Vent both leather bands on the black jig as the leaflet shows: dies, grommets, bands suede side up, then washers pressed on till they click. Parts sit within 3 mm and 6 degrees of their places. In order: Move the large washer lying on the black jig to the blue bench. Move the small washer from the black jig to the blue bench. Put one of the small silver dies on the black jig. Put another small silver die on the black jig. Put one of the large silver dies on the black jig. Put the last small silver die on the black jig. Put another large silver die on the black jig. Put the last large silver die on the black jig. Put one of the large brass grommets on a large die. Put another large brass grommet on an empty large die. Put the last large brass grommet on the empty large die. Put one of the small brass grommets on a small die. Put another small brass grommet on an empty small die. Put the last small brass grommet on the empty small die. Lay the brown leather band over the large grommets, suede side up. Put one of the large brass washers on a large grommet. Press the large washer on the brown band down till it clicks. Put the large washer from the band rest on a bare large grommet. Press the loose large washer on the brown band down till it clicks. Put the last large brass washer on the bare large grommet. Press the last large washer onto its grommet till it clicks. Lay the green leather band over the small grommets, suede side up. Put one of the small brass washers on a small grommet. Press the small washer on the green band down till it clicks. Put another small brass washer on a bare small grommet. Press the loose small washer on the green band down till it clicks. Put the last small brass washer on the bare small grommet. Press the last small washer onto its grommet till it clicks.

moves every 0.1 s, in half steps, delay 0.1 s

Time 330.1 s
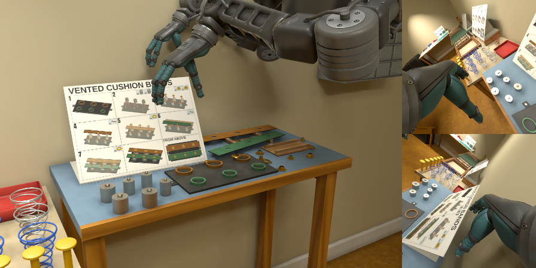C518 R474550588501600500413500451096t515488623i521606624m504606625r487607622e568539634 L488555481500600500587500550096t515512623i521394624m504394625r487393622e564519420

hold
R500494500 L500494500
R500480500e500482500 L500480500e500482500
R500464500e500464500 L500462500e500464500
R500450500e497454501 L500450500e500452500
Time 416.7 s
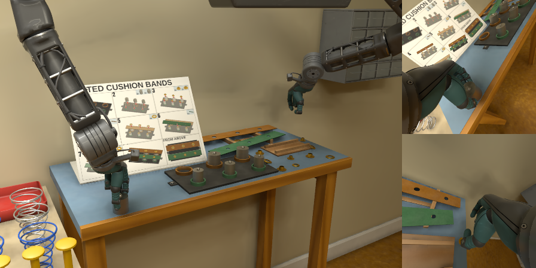C518 R591601614500600500488500599021t516522606i517572607m506543574r490540566e667515547 L450621474500600500500500400038t515479624i524426626m506427625r490460566e415490459

Lt502476493i499511497m500510496r500500497
Lt503464487i498518495m499516494
Lr500500497
L500496500t504465487i498520495m499518494r500500497
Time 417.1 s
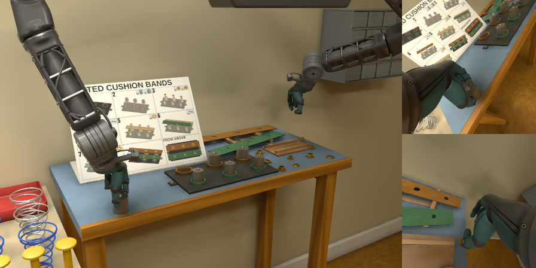C518 R591601614500600500488500599021t516522606i517572607m506543574r490540566e667515547 L450621474500600500500500400033t515476624i524428625m506429624r490460563e415491459

L500482500r500500497
L503464503r500500497
L512450521t504466487i498519495m500516494r500499497
L528444545t504469489i498517495m500514495r500499497
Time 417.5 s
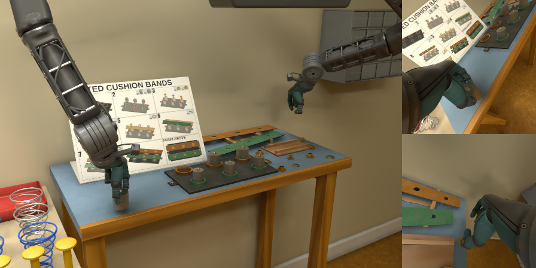C518 R591601614500600500488500599021t516522606i517572607m506543574r490540566e667515547 L450616475500600500500500400033t515477624i524429625m505430625r490460559e414488459

L547458572t503471491i498515496m500513496
L555476586t503473492i498514496m500512496r500499498
L561490593t503475492
L561494593500502500500t503476493i498513497m500511496r500499499
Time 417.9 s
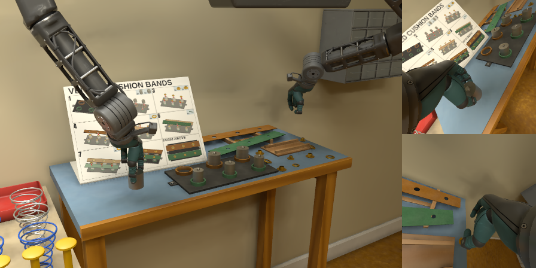C518 R592601614500600500488500599021t516522606i517572607m506543574r490540566e667515547 L460609490500600500500500400033t515477624i524428625m506429625r490458556e412484461

L563496594r500499499
L563498594t503475493
L561498593e515560520
L561498593
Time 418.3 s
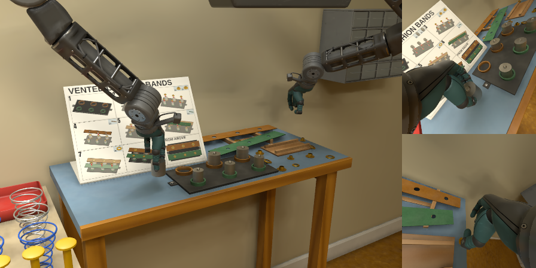C518 R591601614500600500488500599021t516522606i517572607m506543574r490540566e667515547 L472610510500600500499500400034t515477624i524428625m506429625r490457555e414493462

L559500593t503474492i498514496m500512496
L558506585
L542514563
L526516540t503472491i498515496
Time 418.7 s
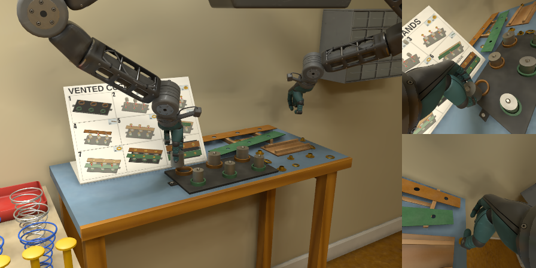C518 R592601614500600500488500599021t516522606i517572607m506543574r490540566e667515547 L485611529500600500500500400033t515477624i524428625m506429625r490457555e420510469

L510512518t503471490i498516496m499513495
hold
L500500500
hold
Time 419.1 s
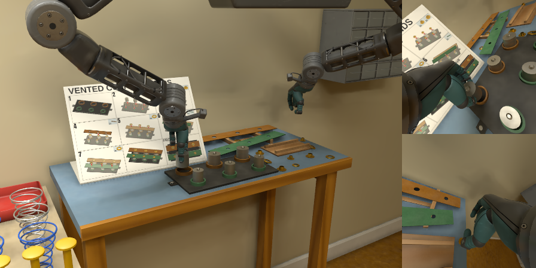C518 R591601614500600500488500599021t516522606i517572607m506543574r490540566e667515547 L486613532500600500500500400033t515477624i524428625m506429625r490457555e421512470

L500498500
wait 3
L500498500
Lt502472491
hold
hold
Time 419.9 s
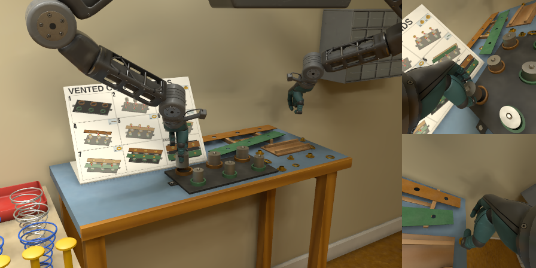C518 R591601614500600500488500599021t516522606i517572607m506543574r490540566e667515547 L486613532500600500500500400033t515477624i524428625m506429625r490457555e422512470

L504504500
L508510501t503473492i498515496m500512496
L508516501
L504516502
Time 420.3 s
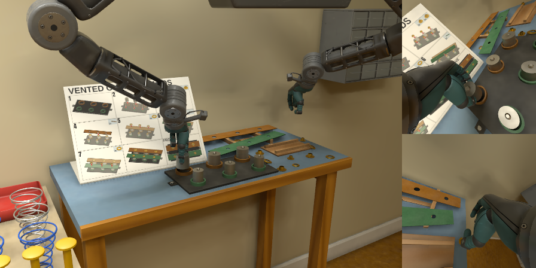C518 R591601614500600500488500599021t516522606i517572607m506543574r490540566e667515547 L487615532500600500500500400033t515477624i524428625m506429625r490457555e422514470

L500518500
L500516500
hold
L499500502
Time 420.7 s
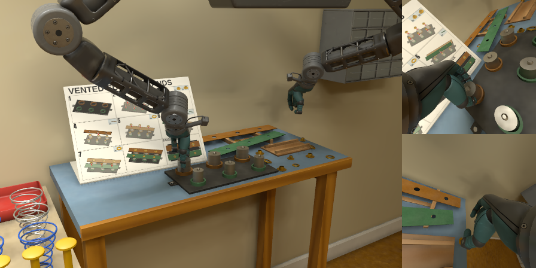C518 R592601614500600500488500599021t516522606i517572607m506543574r490540566e667515547 L488619532500600500500500400033t515477624i523428625m506429625r490457555e424516470

hold
hold
L500498500
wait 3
L500500500t501483496i499509498m500508498
Lt500497500i500502500m500501500
Lt500502500i500498500m500498500
Lt500503500i500496500m500496500
Lt500508500i500492500m500492500r500501502
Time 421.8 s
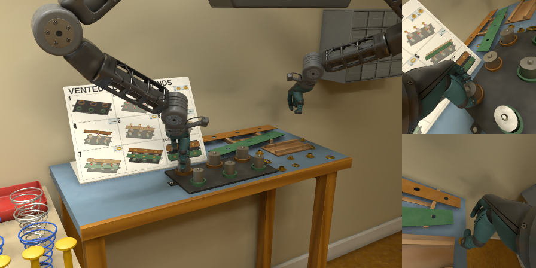C518 R591601614500600500488500599021t516522606i517572607m506543574r490540566e667515547 L488619532500600500500500400037t515479625i524427626m506428625r490457555e424516470

Lt500509500i500492500m500492500r500501505
Lt500505500i500497500m500496500r500502507
Lr500502506
R497502492t501505500i501495500 L500496500m501500500r500501505
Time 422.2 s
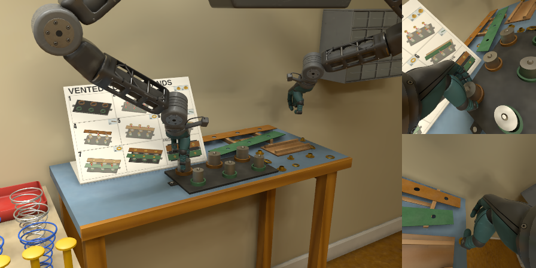C518 R591601614500600500488500599021t516522606i517572607m506543574r490540566e667515547 L488619532500600500500500400053t515487625i524419625m506420625r490459560e424516470

R492508474500498500500 L500482500t500499500
R485516450500494500500i501495500 L498468499r500500502
R476522426502492501500t500502500i500496500 L498458499
R473528409502490501500 L493452492r500500501
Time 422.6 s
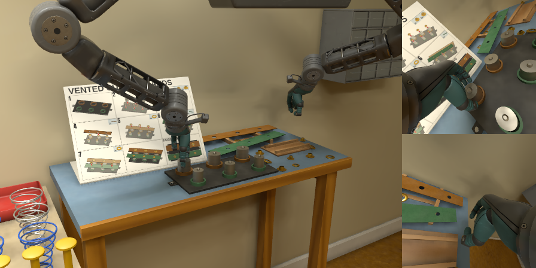C518 R590603609500600500486500599014t517526606i518567607m506543574r490540566e667516545 L488615532500600500500500400051t515486625i524420625m507420625r490460565e423514470

R470530401501490503500t500502500 L474450475
R468530400501488503500t500499500i500499500 L454454455
R468530400502488501500t500500499i500498500m500500498r500500498e490512454 L439468440
R470530401502490501500t500499500i500499500m500501500r501500500 L435482431
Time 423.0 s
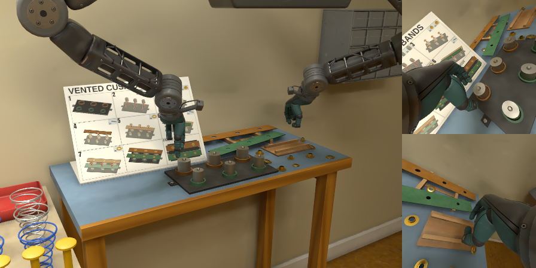C518 R584610587499600502478498597011t517528606i518564607m506543574r490540566e665519532 L481605525500600500500500400051t515486625i524420625m507420625r490460566e416500465

R471530404502490501500t500501500m500500499r500500499 L432492428
R470530401499490502500t501502500i500501500m500500501r500500501 L432494428
R470530401500490500500t500502500m500500501 L433496430
R472530402502490501500e479510453 L438496437
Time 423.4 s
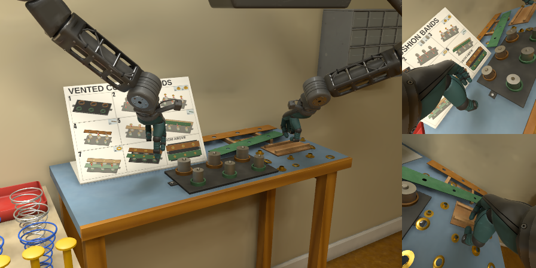C518 R578615569499600502472497596010t517528606i518564608m506543573r490540565e663521524 L469603512500600500499500400051t515486625i524420625m507420625r490460566e412488463

R471530404502488501500 L453498453
R474526416501490503500 L472498470
R480518436499492502500 L488500488
R490512458500496500500
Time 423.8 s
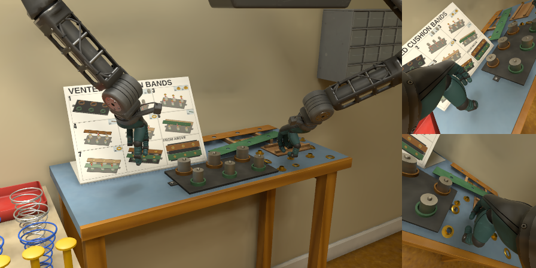C518 R572622547498600503464496593010t517529606i518565608m506544574r490540566e658523513 L459602502500600500499500400051t515486625i524420625m507420625r490460566e410478463

R495506482
R499502493
hold
hold
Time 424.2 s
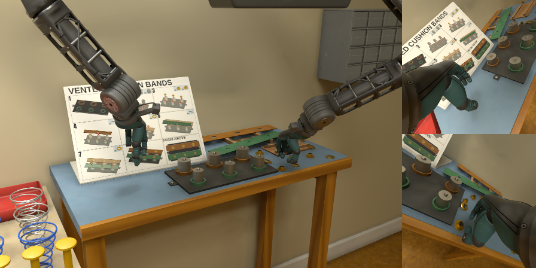C518 R571623543498600503463496593010t517529606i518565608m506544574r490540566e657524511 L459602502500600500499500400051t515486625i524420625m507420625r490460566e410478463

hold
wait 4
R492512499
R486526498
R484530497
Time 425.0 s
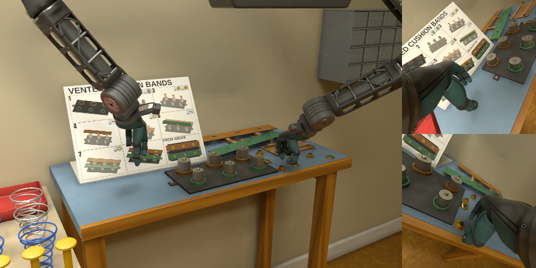C518 R571624543498600503463496593010t517529606i518565608m506544574r490540566e656524511 L459602502500600500499500400051t515486625i524420625m507420625r490460566e410479463

R488528497
R493522497
R496518498
R499510502
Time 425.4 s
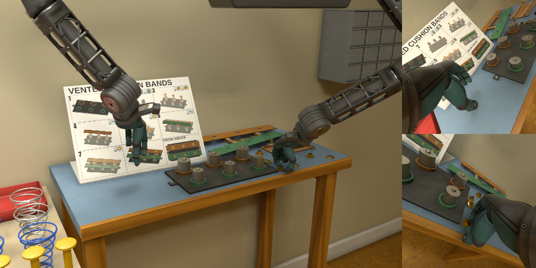C518 R568630543498600503463496593010t517529606i518565608m506544574r490540566e652528510 L459602502500600500499500400051t515486625i524420625m507420625r490460566e410479463

hold
hold
Rt500504501i500495501
hold
Ri501495500
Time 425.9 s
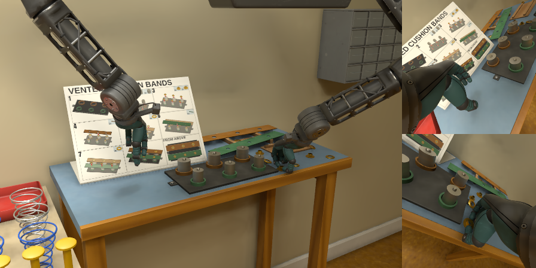C518 R568630543498600503463496593008t517530606i518563608m506544574r490540566e651528510 L459602502500600500499500400051t515486625i524420625m507420625r490460566e410479463

R501504498t501498500i501495500
Ri500499500
Rt501500500i500499499m500500499r500500499
Rt500501500m500500498r500500498
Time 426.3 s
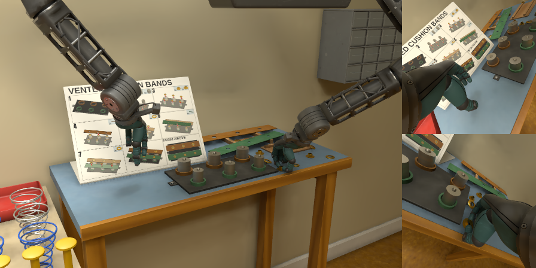C518 R568630543498600503463496593006t517531606i518559608m506544574r490540566e651528510 L459602502500600500499500400051t515486625i524420625m507420625r490460566e410479463

Rt500501500m500500497r500500497
Ri500498500
hold
R500500500
R501484498500498500500
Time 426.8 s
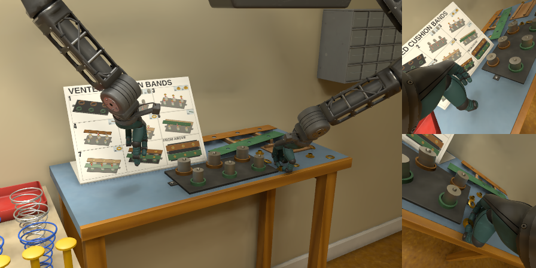C518 R568630543498600503463496593005t518532606i518560608m506544571r490540563e651528510 L459602502500600500499500400051t515486625i524420625m507420625r490460566e410479463

R500464500
R492436499500494500500e529478509
R477418496500490500500e528480511
R450418495500488500500e505496504
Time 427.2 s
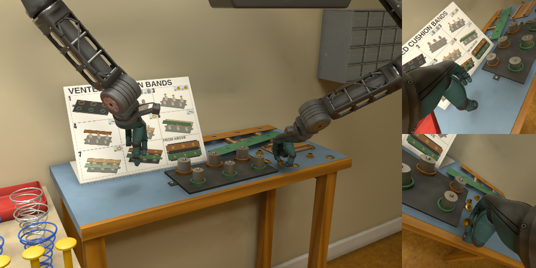C518 R567621543498600503460496592005t518531606i518560608m506544571r490540563e656525511 L459602502500600500499500400051t515486625i524420625m507420625r490460566e410478463

R422434493501486498500e476520496
R397460491500484500500
R388484491500484500500 L498500499
R386496490502486501500
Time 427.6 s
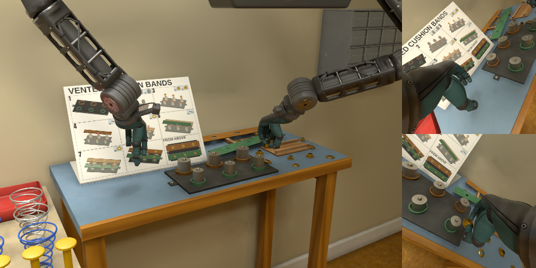C518 R550609541498600503451496587005t518531606i518560608m506544571r490540563e647531510 L459602502500600500499500400051t515486625i524420625m507420625r490460566e410479463

R384498489502486501500
R386500490500484500500e410546505
R385500492500484500500e409540512
R385500492500486500500e405534512
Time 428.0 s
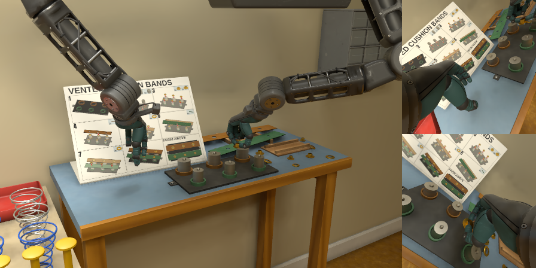C518 R529609539498600503443496582005t518531606i518560608m506544571r490540563e633539509 L459602501500600500499500400051t515486625i524420625m507420625r490460566e410479463

R387500488500486500500e404528509
R389502489500486500500e402522513
R394506492500486500500
R419514494500488500500
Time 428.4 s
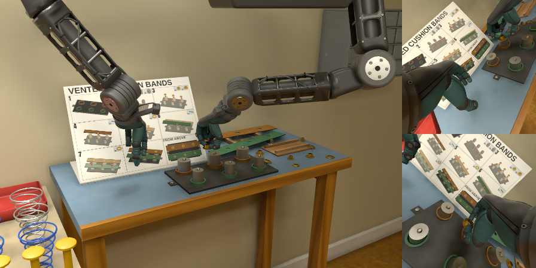C518 R505610536498600503435496576005t518531606i518560608m506544571r490540563e613545511 L459602501500600500499500400051t515486625i524420625m507420625r490460566e410479463

R449518497500492500500
R479514497
R492506499
hold
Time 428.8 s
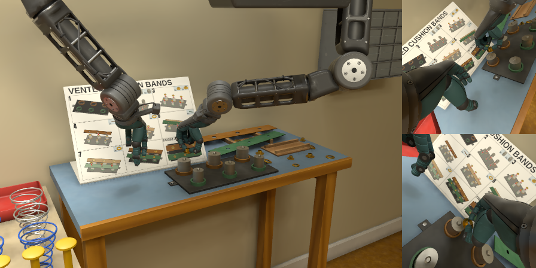C518 R493612535498600503430496572005t518531606i518560608m506544571r490540563e601546513 L459602501500600500499500400051t515486625i524420625m507420625r490460566e410478463

hold
R500500500
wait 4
R494506495500498500500e494502508
R487510490e489504515
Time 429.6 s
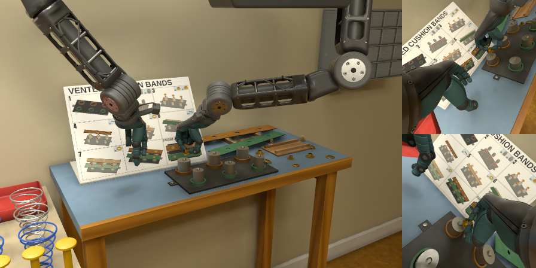C518 R492613535498600503430496572005t518531606i518560608m506544571r490540563e601546513 L459602501500600500499500400051t515486625i524420625m507420625r490460566e410478463

R485512489e485504518
R487510490e485504518
R493512492e490504517
R498514499e494504519
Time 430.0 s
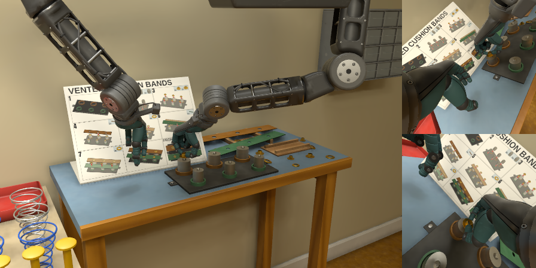C518 R490615533498600503430496571005t518531606i518560608m506544571r490540563e598547516 L459602501500600500499500400051t515486625i524420625m507420625r490460566e410478463

R502516501e497504521
R502514501e497504521
R500508500
hold
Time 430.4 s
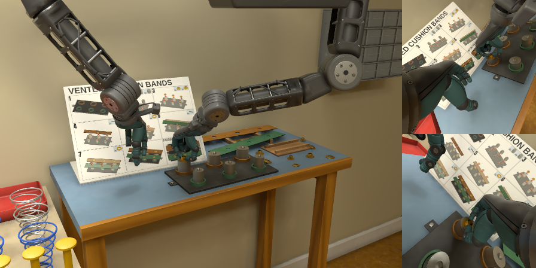C518 R489618533497600503430496571005t518531606i518559608m506544571r490540563e597547520 L459602502500600500499500400051t515486625i524420625m507420625r490460566e410478463

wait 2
Ri500499500
Rt500498500i500502500
Rt500495501i500505500
Rt499494500i499506500
hold
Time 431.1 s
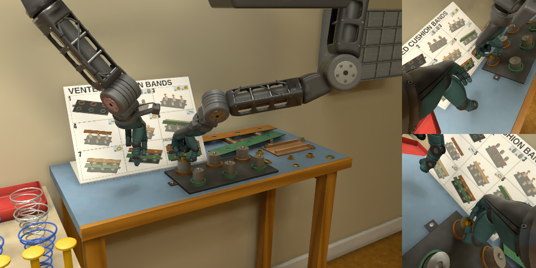C518 R489618533497600503430496571009t518529606i518562607m506544571r490540563e597548520 L459602501500600500499500400051t515486625i524420625m507420625r490460566e410478463

hold
Rt500498501
R500492500500502500500t500500501i500499500m500500503r500500503
R502474501500504500500m500500501r500500501
R514454508500512500500t500501500
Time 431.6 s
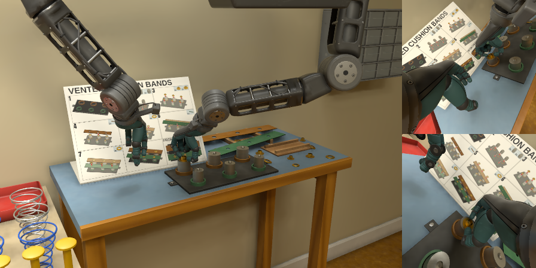C518 R490617533498600503430496571014t517525606i517565608m506544572r490540564e597548520 L459602502500600500499500400051t515486625i524420625m507420625r490460566e410478463

R538444524500524500500t500501500i500499500m500500498r500500498
R547454528500526500500m500500502r500500502
R529478518500516500500t500501500i500499500m500500501r500500501
Ri500501500m500500502r500500502
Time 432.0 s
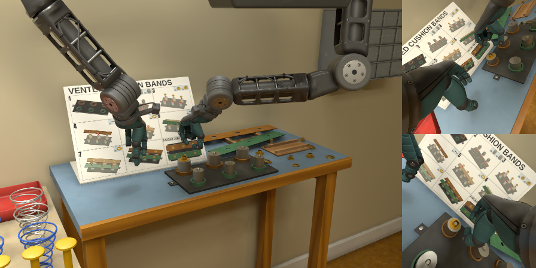C518 R496608536498600503440496580012t517527606i518564607m506543572r490540564e603547517 L459602501500600500499500400051t515486625i524420625m507420625r490460566e410478463

Rt500502500i500499500m499500500r500500499
Ri500501500m500500501r500500501
R500500500
R498500499
